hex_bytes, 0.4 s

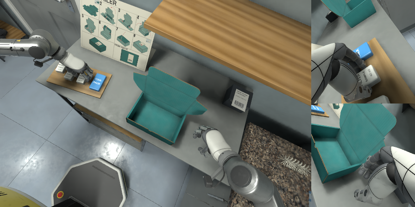R 242 573 89, -1 100 8, -14 -9 99, 34, tips 14 25 134, 25 76 135, 7 76 135, -12 76 131. L -310 714 440, 0 100 0, -98 0 21, 34, tips 14 -25 134, 25 -75 135, 7 -75 135, -11 -75 131. Base. Camera 738, 11 91 40, 99 -12 0

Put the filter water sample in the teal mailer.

800800800800800800AB28008008008008008008008008008008008007F98006DA800800800CFC8007FE7FF800800800800800800800800800800800800
